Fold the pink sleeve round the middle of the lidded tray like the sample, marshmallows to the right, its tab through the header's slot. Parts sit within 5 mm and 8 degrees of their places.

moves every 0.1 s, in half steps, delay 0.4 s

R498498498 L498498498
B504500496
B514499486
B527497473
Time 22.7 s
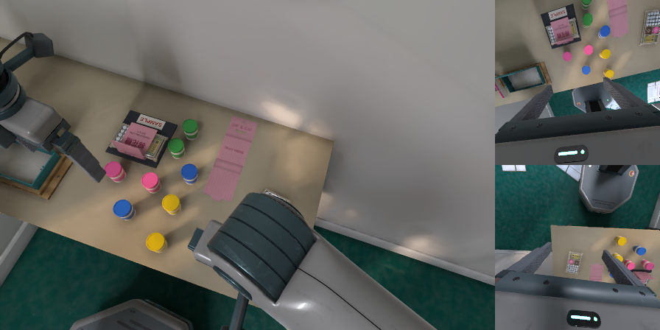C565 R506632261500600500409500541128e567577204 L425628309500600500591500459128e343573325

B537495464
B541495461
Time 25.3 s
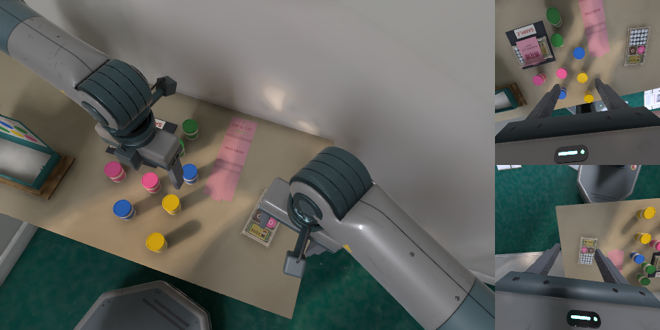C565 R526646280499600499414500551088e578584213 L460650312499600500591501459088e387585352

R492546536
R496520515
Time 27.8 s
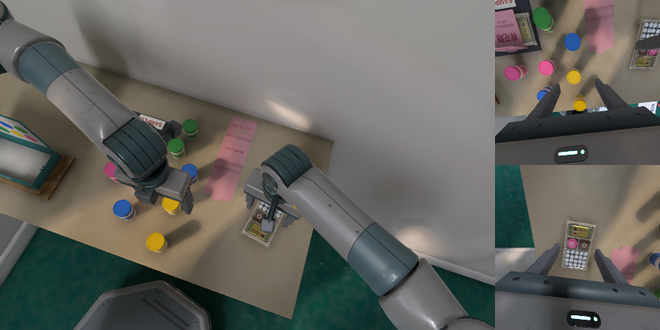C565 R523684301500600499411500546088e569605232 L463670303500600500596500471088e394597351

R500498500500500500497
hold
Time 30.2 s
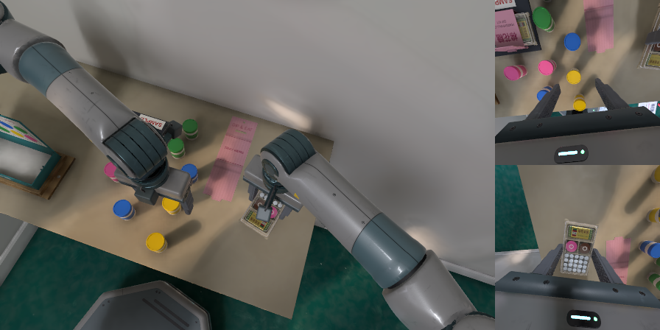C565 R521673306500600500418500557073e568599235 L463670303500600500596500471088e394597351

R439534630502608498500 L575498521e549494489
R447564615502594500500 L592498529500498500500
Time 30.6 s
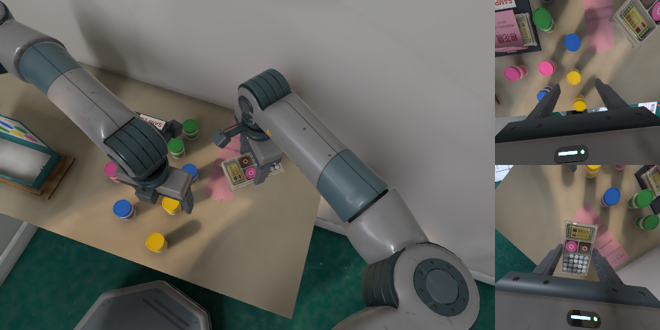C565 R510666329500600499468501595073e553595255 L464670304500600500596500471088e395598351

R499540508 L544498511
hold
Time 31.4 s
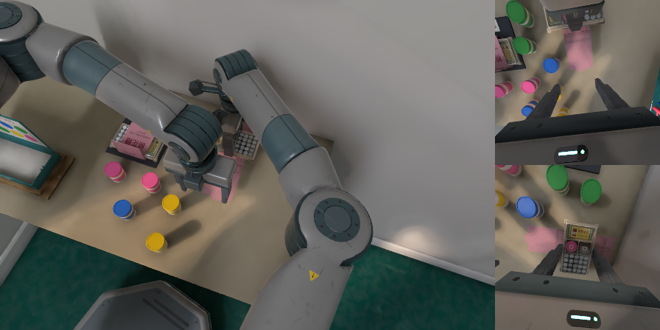C565 R500680350500600500529500596073e532603272 L484670310500600500596500472088e408597348

R499498496
hold
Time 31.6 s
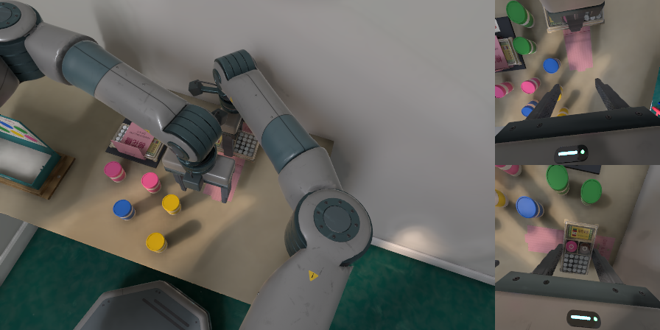C565 R500680350500600500529500596073e532603272 L484670310500600500596500472088e408597348

hold
hold
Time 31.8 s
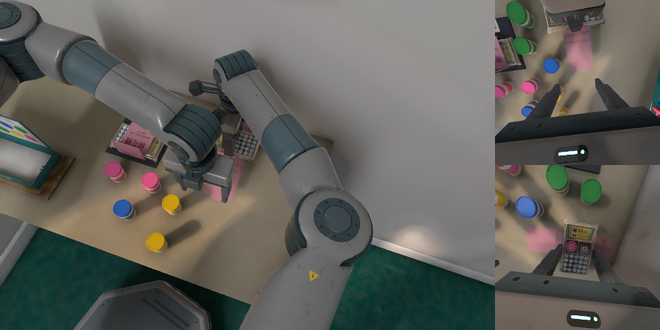C565 R500680350500600500529500596073e532603272 L484670310500600500596500472088e408597348

R502510498
R502524498
R502538498
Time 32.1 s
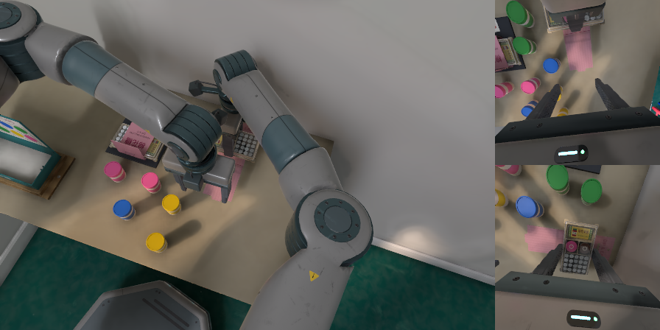C565 R500680350500600500529500596073e532603271 L484670310500600500596500472088e408597348

R500542498
R499538496
R499530496
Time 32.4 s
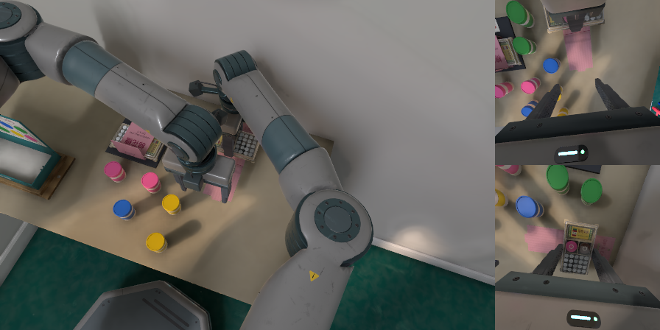C565 R500680350500600500529500596073e532603271 L484670310500600500596500472088e408597348

R500516498
R500508498500500500500
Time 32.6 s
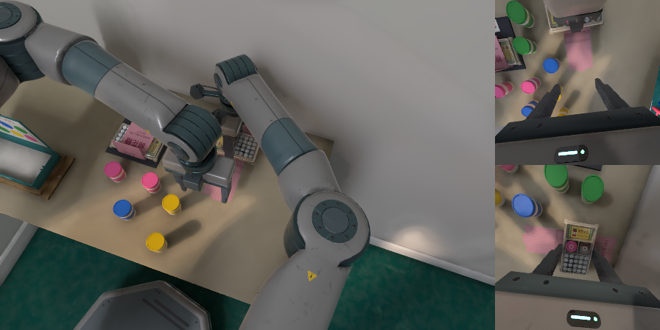C565 R500683350500600500529500596073e531605271 L484670310500600500596500472088e408597348

hold
R499500496500500500515
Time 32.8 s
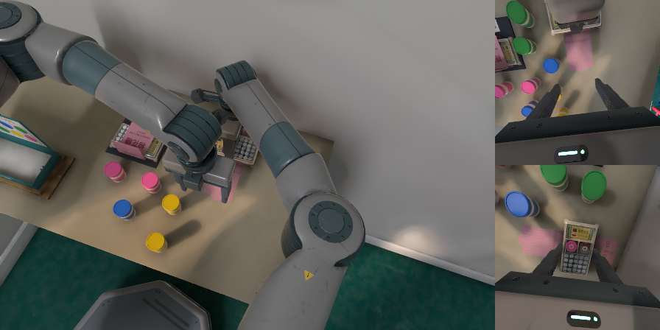C565 R500688350500600500529500596073e531607271 L484670310500600500596500472088e408597348

hold
hold
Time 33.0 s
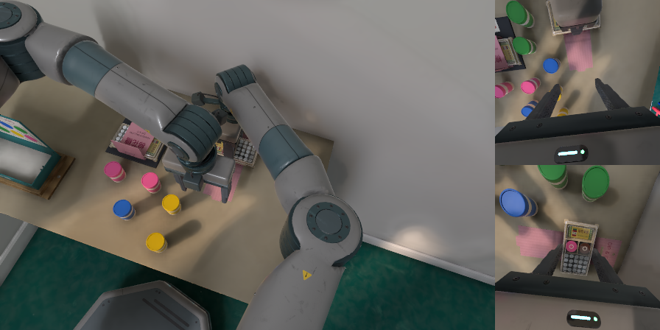C565 R500690350500600500529500596073e530608271 L484670310500600500596500472088e408597348

R500498498
hold
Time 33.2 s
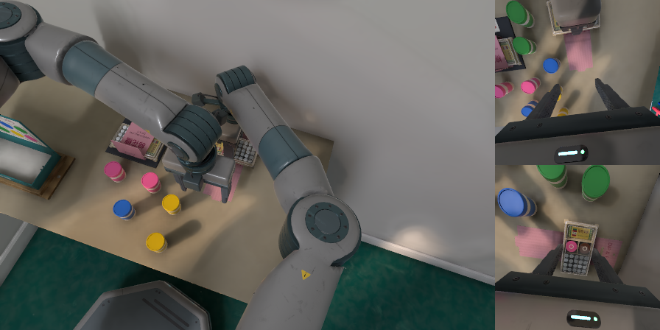C565 R500690350500600500529500596073e530609271 L484670310500600500596500472088e408597348

hold
R500480498 L509504507
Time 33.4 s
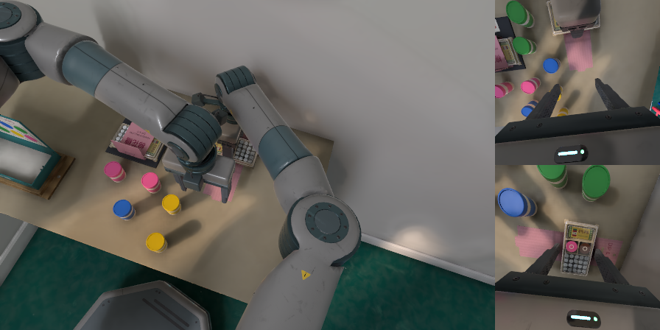C565 R500690350500600500529500596088e530609271 L484670310500600500596500472088e408597348

R500466498 L519512515
R502456500503500508500 L529524525
R502460500506500521500 L531532527502500500500
R506468501514500546500 L526540522
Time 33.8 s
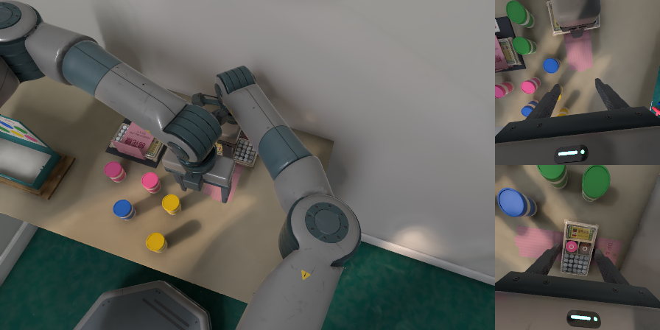C565 R500690350500600500529500596088e530609271 L484670310500600500596500472088e408597348

R509476505520500570460 L519544513
R521486502527500585460 L509552505
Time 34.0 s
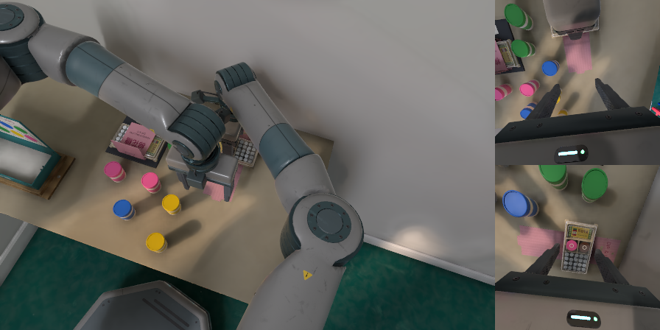C565 R500687350500600500529500596088e531607271 L486671312500600500596500472088e409597347

R531494503528500589460 L504560501
R535504500526500581460 L500562498
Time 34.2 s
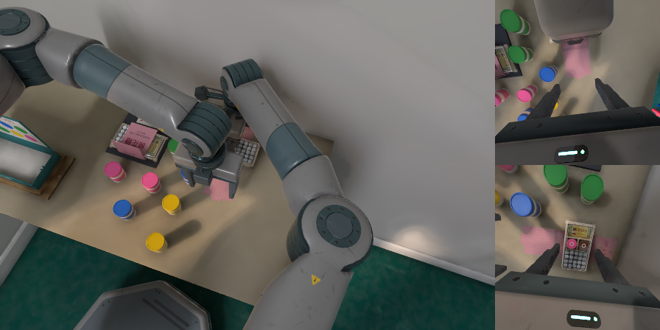C565 R500684351493600502529500596088e533606270 L488675315500600500596500472088e410599347

R530512499522502569460 L498558500
R518520497516502546487 L498546498
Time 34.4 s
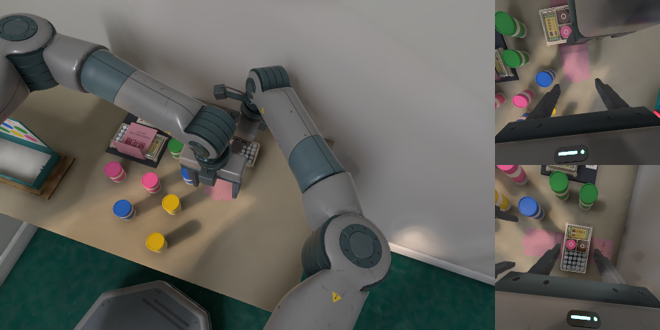C565 R501682351471595508528501596068e540610265 L490679316500600500596500472088e412601346

R508522497 L498532500
R500518498 L498518498
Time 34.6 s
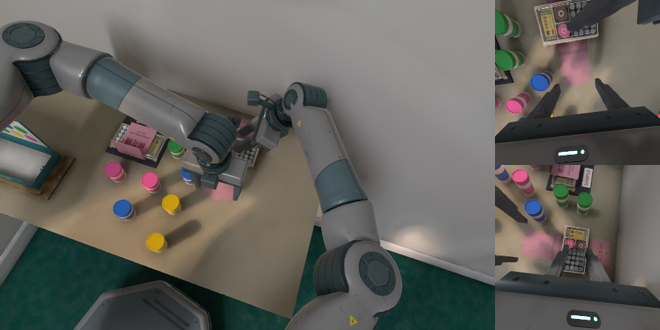C565 R504682351447584515528501596029e546618258 L490684316500600500596500472088e412604346

R498512498 L498508498
hold
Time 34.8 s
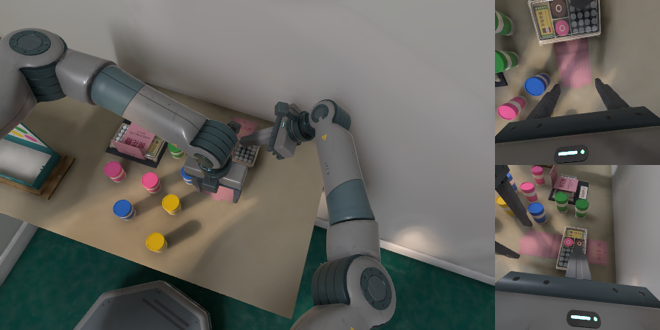C565 R507683352432570520528500596000e547626254 L490690316500600500596500472088e412608345

R498506498
hold
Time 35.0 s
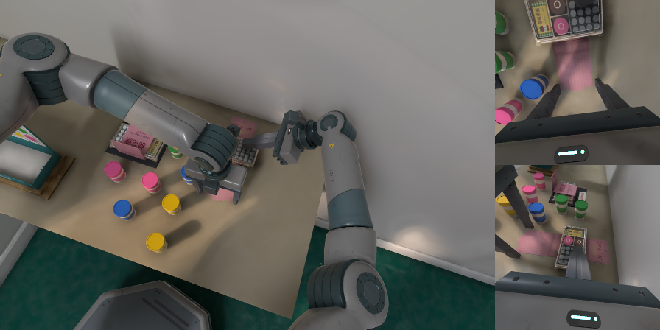C565 R508685351428565522529500596000e546630252 L490692316500600500596500472088e412610345

hold
hold
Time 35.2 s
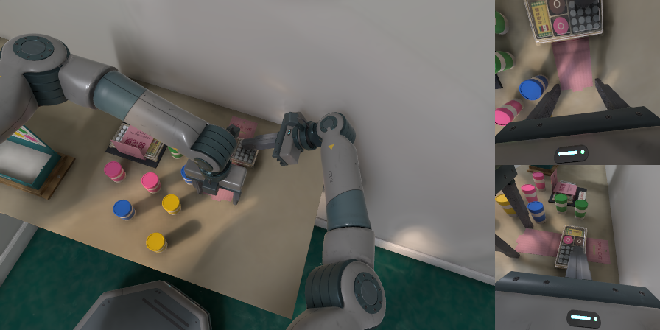C565 R507686351428565522529500596000e545631252 L490692316500600500596500472088e412610345

L498502498500500500497
hold
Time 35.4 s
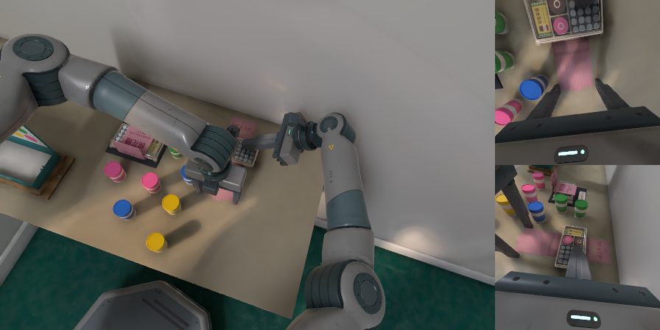C565 R507686352427565522529499596000e545631253 L490692316500600501596500472088e412610345

L498500498500500500497
hold
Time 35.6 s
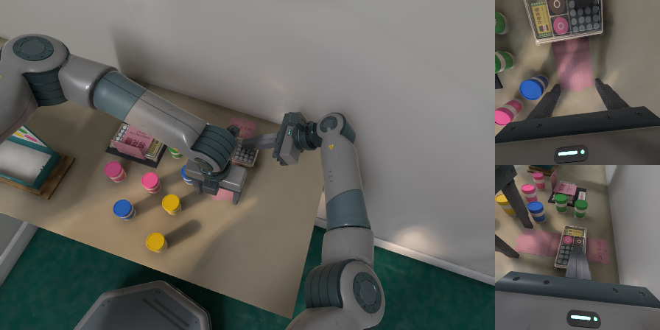C565 R507686352427565522529499596000e545631253 L490692316500600500596500472088e412610345

R496504490 L497494494500500500497
R495504485 L494488489
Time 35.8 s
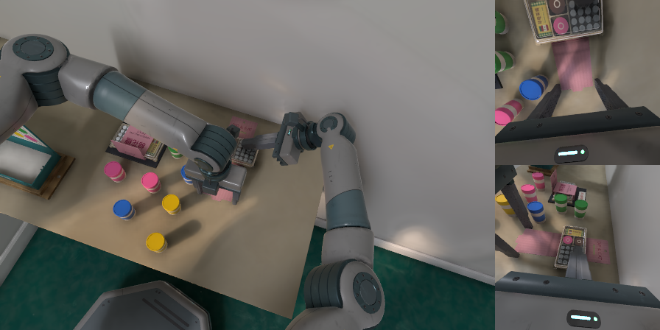C565 R507686352427565522529499596000e545631253 L490692316500600500596500472085e412610345

R492504475 L492482479500500500497
R488504468 L491480471
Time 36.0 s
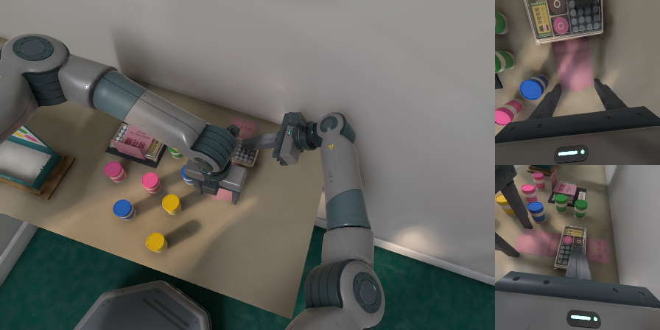C565 R507686352427565522529499596000e545631253 L490692316500600500596500472083e412610345

R487504462 L488482466500502500497
R487504462 L488484466
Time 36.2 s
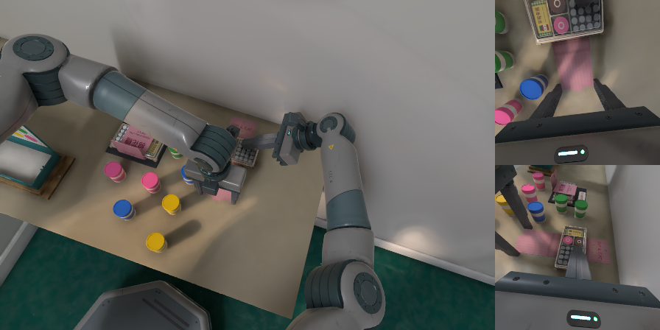C565 R507686351427565522529499596000e545631252 L490692316500600500596500472080e412610345

R490504467 L490480475
R492504475 L493470485
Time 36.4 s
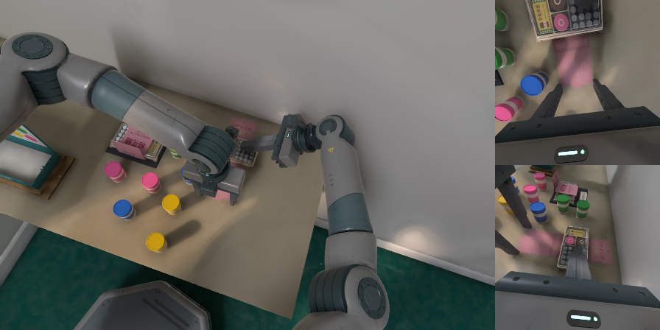C565 R507686349427565522529500596000e547631251 L490691314500600500596500472077e412610345

L498454502
R495504493 L505442515
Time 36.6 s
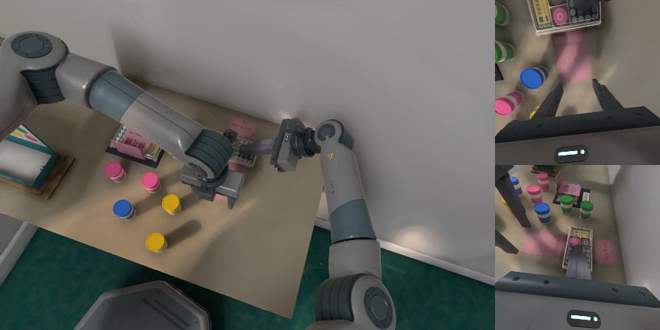C565 R506686347428565522529499596000e549632247 L489690312500600500596500471074e412609345

L509436531
L511436539
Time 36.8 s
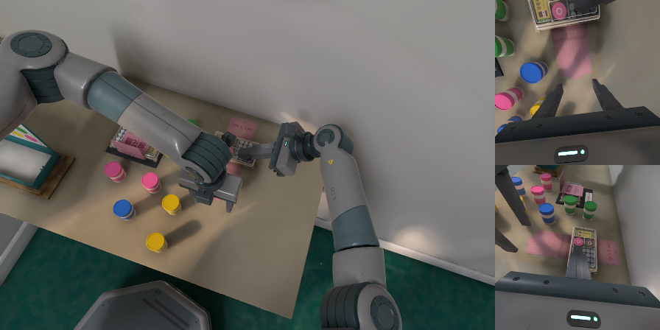C565 R505686344428565522529499596000e552633244 L488688309500600501596500471074e412608345

L513442549
L516448556
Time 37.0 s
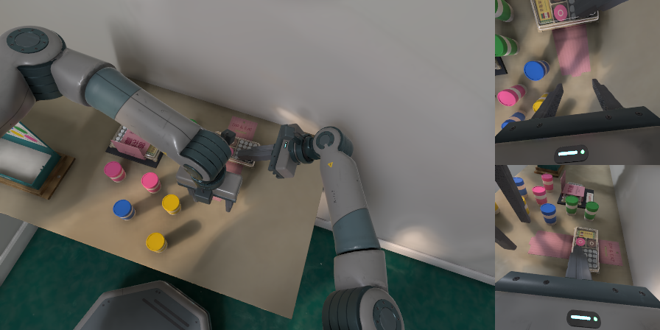C565 R505686343428565522529499596000e552634243 L488684309500600500596500471074e412607345

L517458562
L520464568
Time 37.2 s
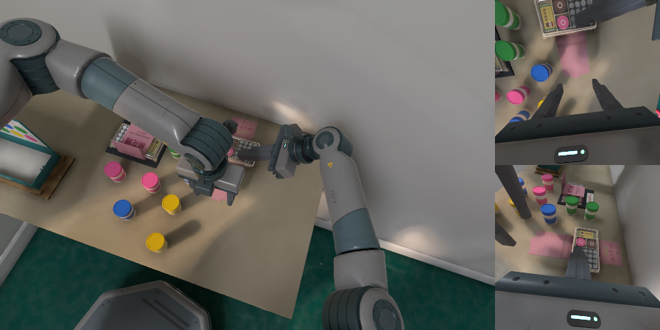C565 R505686343427565522529499596000e552634243 L489678312500600500596500471074e412603346

L520476570
L523484571
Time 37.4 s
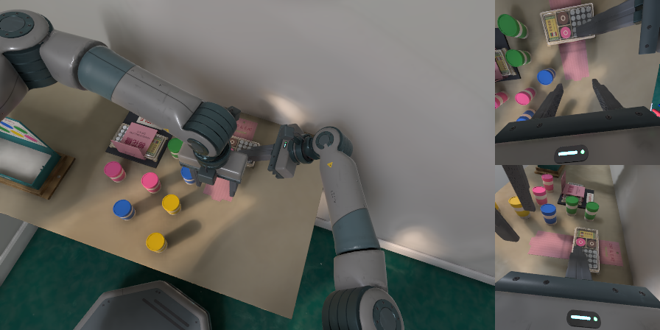C565 R504686343427565522529499596000e552634243 L490673316500600500596500471074e411600346

L520496570
L520504566
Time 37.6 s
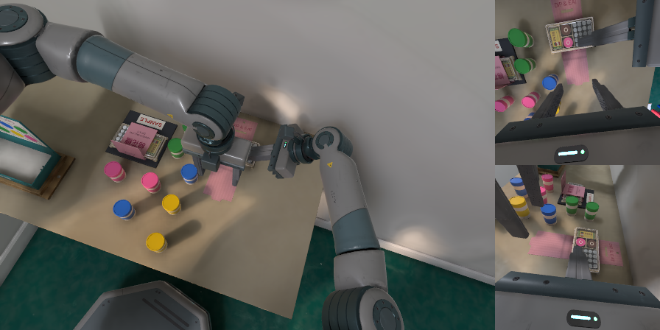C565 R504686343427565522529499596000e552634243 L492670322500600500596500471074e411597347

L517512560
L515516552
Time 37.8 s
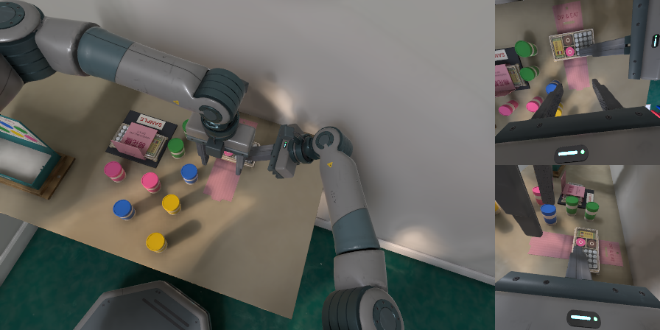C565 R504686343427565522529499596000e552634243 L494668328500600500596500471074e411596347

R502496498 L511516543
R506488497 L510516535
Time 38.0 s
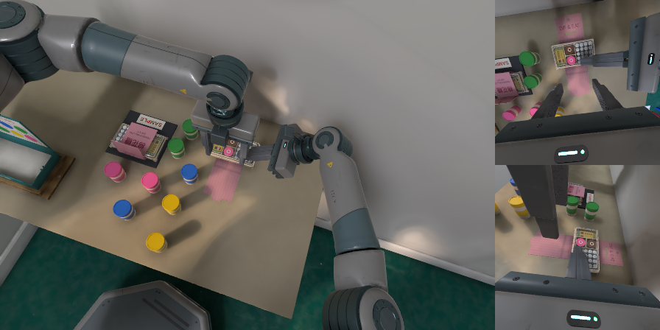C565 R504686343427565522529499596000e552634243 L496667334500600500596500471074e412595347

R521482490 L509518529
R536476484 L506520525
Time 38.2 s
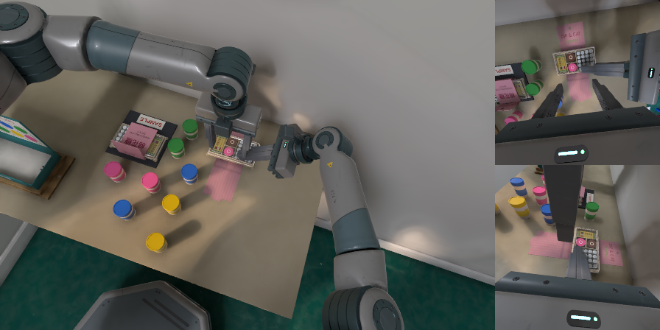C565 R504686343427565522529499596000e552634243 L497669340500600500596500471074e412596346

R536476475 L506522523
R524476474 L506524521
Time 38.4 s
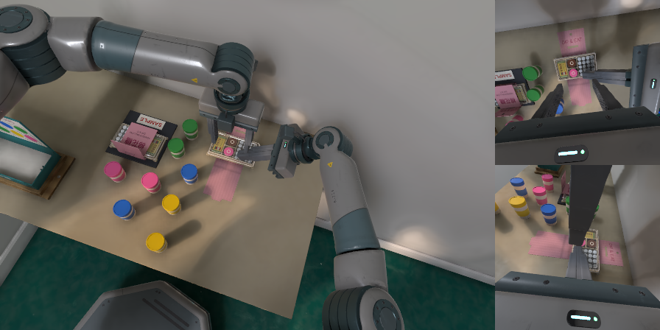C565 R505686343427565522529500596000e552634243 L498670343500600500596500471074e413597346

R503478473 L505528519
R486482478 L503530520
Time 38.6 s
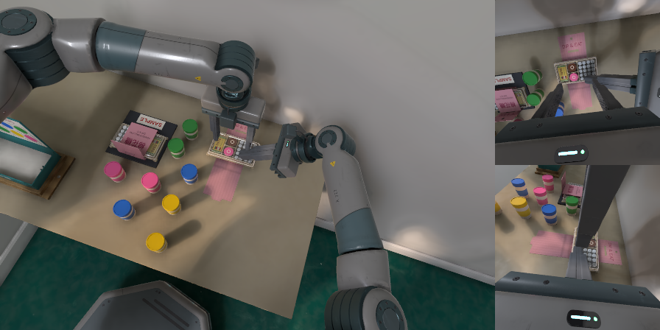C565 R507684342428566522529500596000e553633242 L499672346500600500596500471074e414598346

R470490489 L503534518
R462502501 L503536516
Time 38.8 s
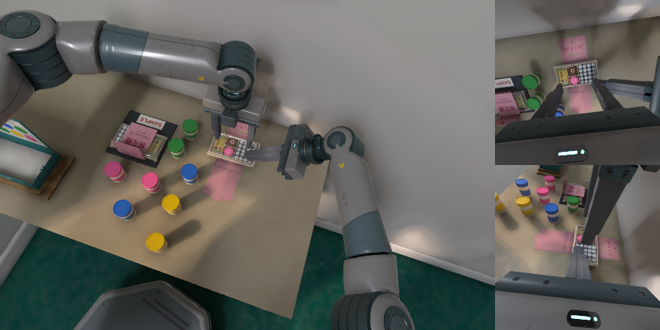C565 R510682340428566522529500596000e555632241 L500674348500600500596500471074e415599345

R461512509 L502536510
R469518509 L501532508
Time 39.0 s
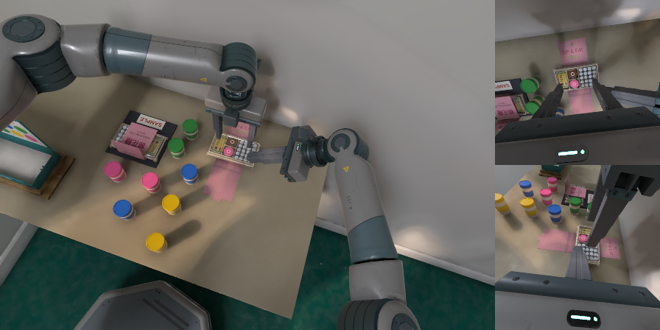C565 R511680338428566522529500596000e557631238 L501677350500600500596500471074e416600345

R481520505 L501526504
R490518502 L498520500
